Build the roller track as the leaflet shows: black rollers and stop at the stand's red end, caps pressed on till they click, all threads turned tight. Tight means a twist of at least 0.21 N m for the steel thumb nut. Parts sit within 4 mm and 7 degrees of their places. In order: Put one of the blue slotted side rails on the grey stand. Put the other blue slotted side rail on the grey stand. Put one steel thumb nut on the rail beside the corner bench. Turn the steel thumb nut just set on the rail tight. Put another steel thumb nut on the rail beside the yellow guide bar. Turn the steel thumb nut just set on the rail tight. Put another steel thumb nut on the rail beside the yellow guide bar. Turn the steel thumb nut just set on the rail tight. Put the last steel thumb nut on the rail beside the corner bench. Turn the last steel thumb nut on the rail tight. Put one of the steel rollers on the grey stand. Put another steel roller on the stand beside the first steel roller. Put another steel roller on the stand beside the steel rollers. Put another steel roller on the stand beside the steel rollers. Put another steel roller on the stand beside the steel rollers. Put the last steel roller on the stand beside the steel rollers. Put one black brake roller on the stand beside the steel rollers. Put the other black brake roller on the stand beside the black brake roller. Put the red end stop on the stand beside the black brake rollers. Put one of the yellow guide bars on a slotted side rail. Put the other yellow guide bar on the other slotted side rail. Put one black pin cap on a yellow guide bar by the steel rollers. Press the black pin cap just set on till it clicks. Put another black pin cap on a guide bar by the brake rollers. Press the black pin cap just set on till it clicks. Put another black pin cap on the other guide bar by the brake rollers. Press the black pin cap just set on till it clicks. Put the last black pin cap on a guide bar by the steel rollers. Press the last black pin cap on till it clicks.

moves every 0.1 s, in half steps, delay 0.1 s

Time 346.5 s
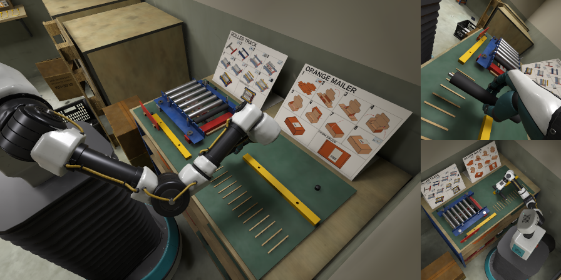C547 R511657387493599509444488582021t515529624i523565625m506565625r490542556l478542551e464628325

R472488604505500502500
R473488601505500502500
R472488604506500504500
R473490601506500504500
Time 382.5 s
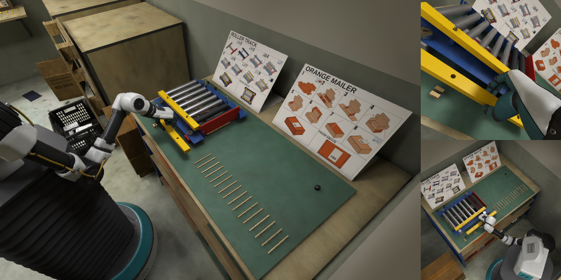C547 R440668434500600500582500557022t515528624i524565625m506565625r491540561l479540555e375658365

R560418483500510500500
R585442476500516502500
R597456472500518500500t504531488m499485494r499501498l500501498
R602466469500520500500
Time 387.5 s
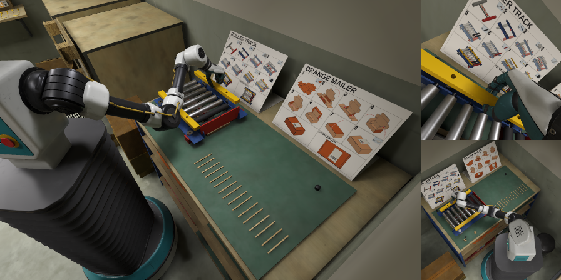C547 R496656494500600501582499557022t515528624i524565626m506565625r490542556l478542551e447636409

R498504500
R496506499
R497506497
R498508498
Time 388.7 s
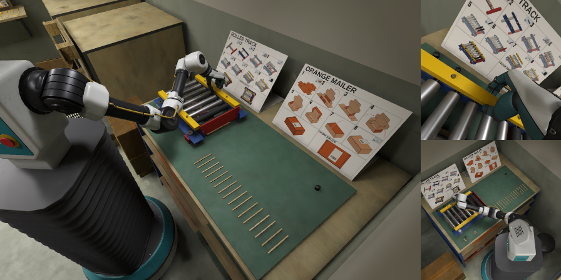C547 R496664494500600501582499557022t515528624i524565626m506565625r490542556l478542551e445638408

hold
hold
R498496500t501517495i499490497m500492497
Rt500502500i500499500m500499500
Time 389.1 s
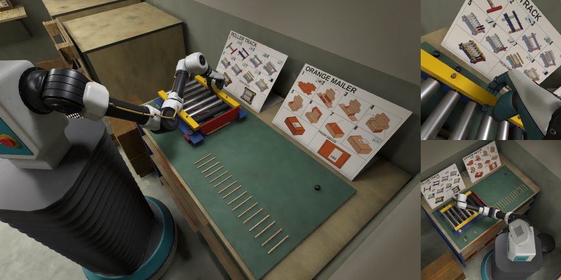C547 R497664494500600501582499557022t514528624i524565626m506565625r490542556l478542551e445638407

Rt500498500i500502500m500502500
Rt500497500i500504500m500504500
R497496497t500495500i500507500m500506500r500499502l500499501
Rt501495500i500505500r500499504l500499503
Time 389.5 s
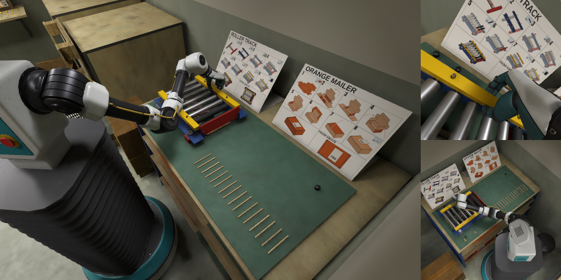C547 R497664494500600501582499557028t514525624i524568626m506568625r490542556l478542551e445638408

Rt501497500m500502500l500498506
Rt501500500r500499506l501499505
R498484498t500501500i500499500r500499505l500499502
R498460498r500499505l501500502
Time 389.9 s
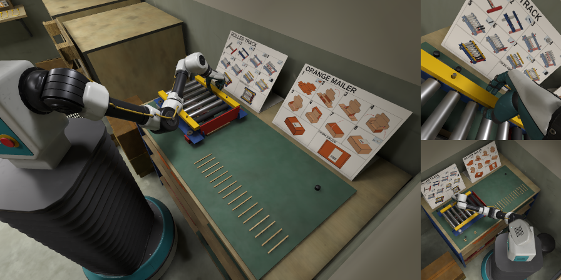C547 R496664494500600501582499557035t515521625i524572626m506572625r490541562l478539556e445638408

R498438500500496500500r500500502
R500426502500488500500r500500502
R501432506500476500500t500503499i500497499m500498499l500500502
R506450511500462500500t501512497i499493498m500494498r500500499l500500501
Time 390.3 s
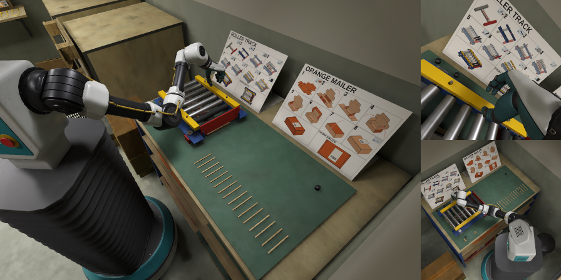C547 R497652494500600501578499562034t515522625i524571626m506571625r490540565l479539558e448635409

R507470514500454500500t500504499i500497499m500498499r500500501l500500502
R507478514500452498500t501512498i499494499m500495499r500500498l500500499
R507478516500450498500t499496502i500502501m500500501r500500501l500500501
R507476516500450500500t500504500i500498500m500497500r500500499l500500499
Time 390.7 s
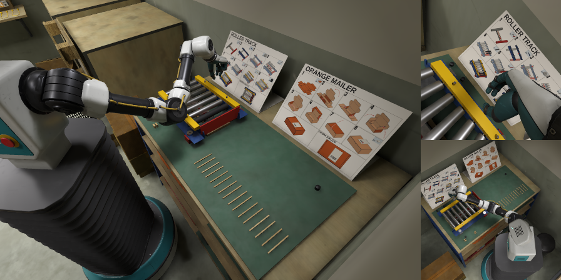C547 R499646498500600501553499585019t516532623i523565624m506567624r490540565l479539559e454629409

R505474515500452500500t499493501i501503501m501502501r500500501l500500501
R507476516500452500500t500496501
R507476516500450500500m500502501
R507476514500450498500
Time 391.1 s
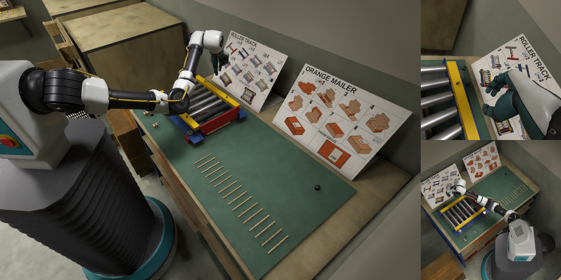C547 R500642502499600500519500598026t515527624i524567625m507568625r490540566l478539559e457621413

R507476514500452498500
R505478513500454498500
R502482511500464498500
R499488504500482500500
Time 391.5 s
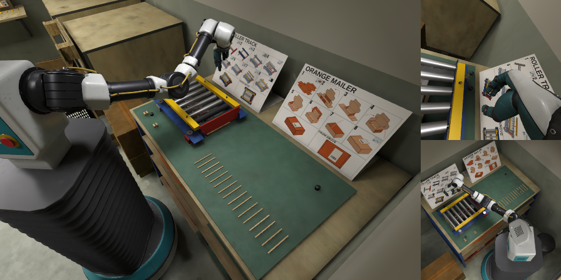C547 R502638505500600500484500599027t515526625i524567625m506568625r490540566l478539559e457610423

hold
R497496495500500498500
hold
hold
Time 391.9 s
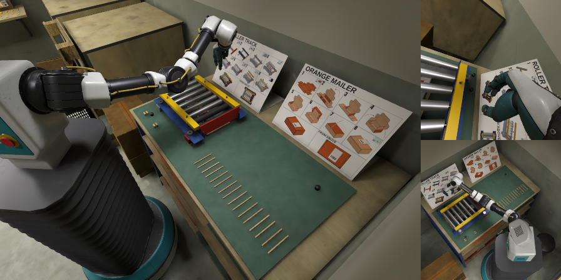C547 R503637505500600500479500598027t515526625i524567625m506568625r490540566l478539559e457606426

B502500502
B510500510
B521500520
B530501528
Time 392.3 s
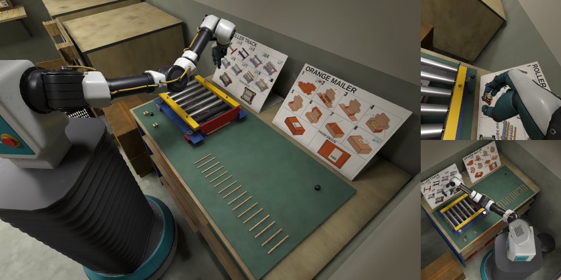C547 R500636510500600501477499597027t515526625i524567625m506568625r490540566l478539559e456606429

B534501532
B532501531
B525500526
B514500515
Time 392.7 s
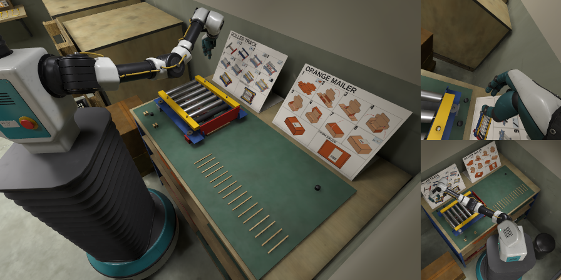C547 R487638540500600500468500595027t515526625i524568625m506568625r490540566l478539559e451606452

hold
hold
hold
hold
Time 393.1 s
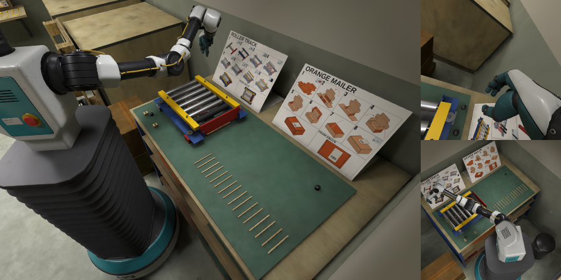C547 R485637542500600500467500594027t515526625i524568625m506568625r490540566l478539559e450607457

hold
hold
hold
hold
